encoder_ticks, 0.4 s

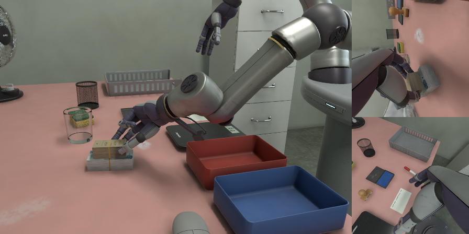R joints -25 34 89 133 -60 -50, 530 -48 256, 25 40 -88, 27 -91 -33, 106, tips 16 -12 136, 28 115 137, 6 116 138, -18 116 134. L joints 19 68 64 -99 -29 -14, 801 318 54, 76 17 -63, -21 98 1, 41, tips 16 -22 137, 25 -78 138, 6 -80 138, -11 -28 70. Camera 714 1030 373, -7 -94 -33, -100 7 1
1760,2439,3055,3563,1369,1484,106,16,-12,136,28,115,137,6,116,138,-18,116,134,2268,2820,2773,927,1717,1894,41,16,-22,137,25,-78,138,6,-80,138,-11,-28,70

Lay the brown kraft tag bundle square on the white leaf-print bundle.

1760,2439,3055,3563,1369,1484,106,16,-12,136,28,115,137,5,116,138,-18,116,134,2268,2819,2774,928,1717,1893,47,16,-19,137,25,-80,138,5,-83,138,-11,-28,71
